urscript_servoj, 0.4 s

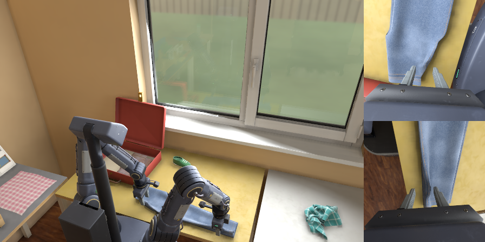R joints -27 -1 -67 132 -22 33 -116, 265 -387 41, 12 1 -99, 99 4 12, 47. L joints -25 27 19 131 -44 42 -8, 291 39 49, 12 0 -99, -99 -4 -12, 44. Torso joints 419. Base. Camera -674 -630 1245, 78 35 -52, 39 -92 -3
servoj([-0.4777, -0.0251, -1.1678, 2.2975, -0.3851, 0.5693, -2.0316]) # right
rq_move(145) # right
servoj([-0.4347, 0.4648, 0.3345, 2.2790, -0.7674, 0.7403, -0.1412]) # left
rq_move(152) # left
set_torso([0.419])
set_base([0.000, 0.000, 0.0000])

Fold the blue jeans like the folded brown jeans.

servoj([-0.5173, -0.1251, -1.0028, 2.1671, -0.5247, 0.9334, -1.8107]) # right
servoj([-0.3295, 0.3946, 0.4353, 2.1507, -0.5238, 0.9491, -0.3946]) # left
set_base([0.000, 0.000, 0.0001])
